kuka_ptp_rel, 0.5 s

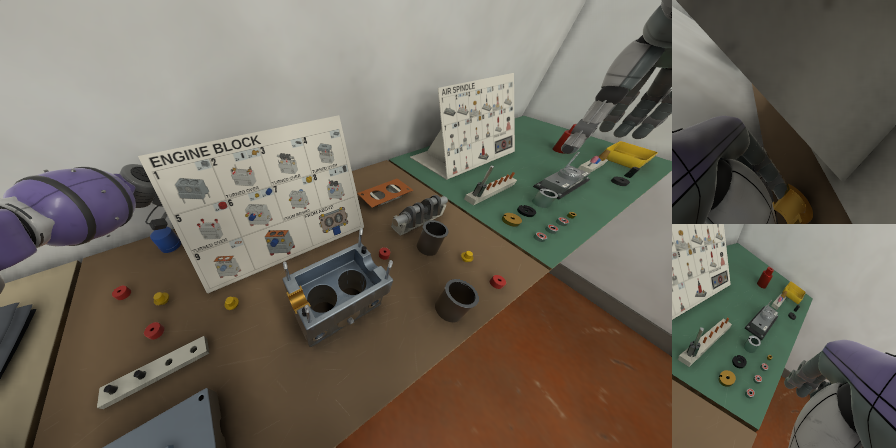R joints 164 61 -107 112 80 -113 99, 469 -335 1144, 0 0 -100, 50 -87 0, 96, tips 15 -12 123, 21 106 124, 4 106 125, -12 107 122. L joints 105 49 -95 53 140 -39 -95, 674 318 821, 37 2 -93, -43 89 -15, 14, tips 15 -25 124, 15 -64 125, 7 -44 71, -10 -41 63. Torso joints 383. Base. Head 0 45. Camera 182 0 1265, 71 0 -71, 0 -100 0

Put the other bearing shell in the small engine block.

L: PTP_REL {A1 1.66, A2 0.96, A3 -0.41, A4 1.72, A5 -1.41, A6 -0.32, A7 2.22}
L: GRIP(0.4)
L: SET_middle({middle_x -0.3, middle_y -0.2, middle_z -4.8})
L: SET_ring({ring_x 0.0, ring_y -0.6, ring_z -4.4})
